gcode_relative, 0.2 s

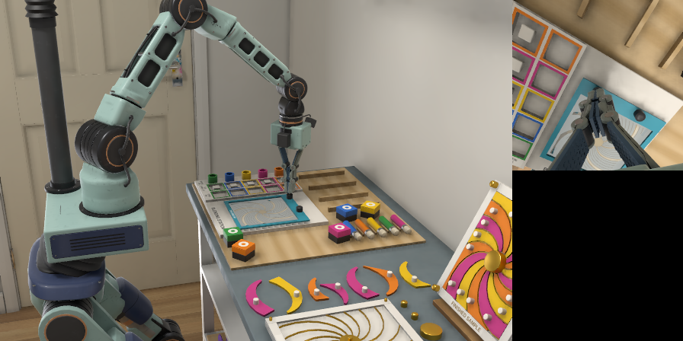R 517 141 66, 0 0 -100, 70 -71 0, 0. Base. Camera -2 -1375 747, 25 90 -37, 96 -27 0

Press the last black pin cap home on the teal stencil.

G91 G1 X0.0 Y0.0 Z0.0 A0.0 B0.0 C0.0 S0.2
